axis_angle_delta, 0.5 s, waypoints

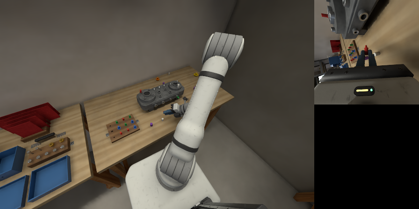R 394 -147 77, 54 61 -57, -22 -55 -80, 10. Base. Head -26 49. Camera -7 116 725, 59 -28 -76, -44 -90 0

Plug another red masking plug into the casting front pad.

position: 2.0 -9.9 -0.6; rotation: 0.18 -0.97 -0.14 18.7; gripper: 0.0
base: 0.0 0.0 0.0
